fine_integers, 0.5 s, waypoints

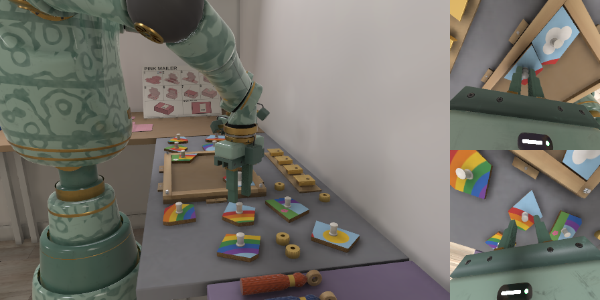R 397 -258 56, -1 0 -100, 76 65 -1, 36. L 437 -24 61, -1 -1 -100, -88 -47 1, 14. Base. Camera 266 -912 357, 15 95 -29, 99 -16 -1
39692,-25775,5597,-13140,-28413,153,3568,43653,-2432,6104,26887,-16044,-42,1368,0,0,0

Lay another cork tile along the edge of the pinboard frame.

39688,-25589,4341,-13138,-28415,150,3568,43551,-2348,5343,26815,-16162,-51,0,-3,0,0
